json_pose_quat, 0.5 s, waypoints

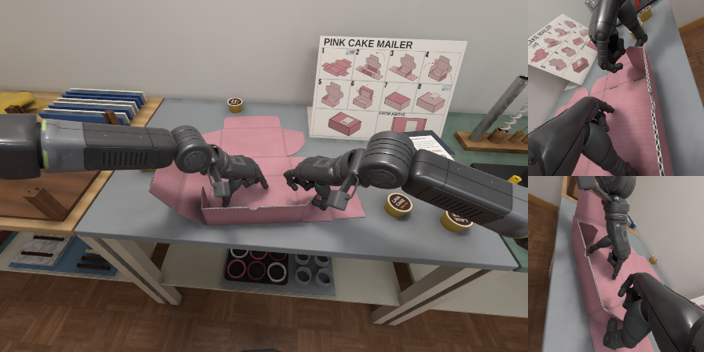R 484 -120 818, 4 5 -100, 71 70 7, 26, tips 16 18 107, 16 75 108, 7 43 75, -10 40 66, -21 39 59. L 535 15 772, 1 -1 -100, -46 89 -2, 75, tips 15 16 121, 15 -103 125, 6 -44 74, -9 -40 66, -21 -39 59. Base. Head -3 39. Camera 154 -5 1265, 67 -4 -74, -5 -100 1
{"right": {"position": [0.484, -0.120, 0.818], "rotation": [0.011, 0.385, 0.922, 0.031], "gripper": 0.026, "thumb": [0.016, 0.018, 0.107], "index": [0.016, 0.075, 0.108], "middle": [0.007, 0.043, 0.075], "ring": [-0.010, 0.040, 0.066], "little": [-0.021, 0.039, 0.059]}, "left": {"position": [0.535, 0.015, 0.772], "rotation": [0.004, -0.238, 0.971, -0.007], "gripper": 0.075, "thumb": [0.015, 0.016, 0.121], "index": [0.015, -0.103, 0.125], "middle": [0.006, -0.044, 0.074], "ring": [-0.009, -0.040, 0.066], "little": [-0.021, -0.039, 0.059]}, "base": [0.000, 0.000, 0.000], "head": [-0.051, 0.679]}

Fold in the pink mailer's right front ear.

{"right": {"position": [0.480, -0.067, 0.820], "rotation": [0.009, 0.314, 0.949, 0.032], "thumb": [0.017, 0.019, 0.106], "little": [-0.021, 0.039, 0.060]}, "left": {"position": [0.532, 0.019, 0.753], "rotation": [-0.001, -0.238, 0.971, 0.002], "gripper": 0.060, "thumb": [0.014, 0.008, 0.123], "index": [0.017, -0.092, 0.128], "little": [-0.021, -0.039, 0.060]}}
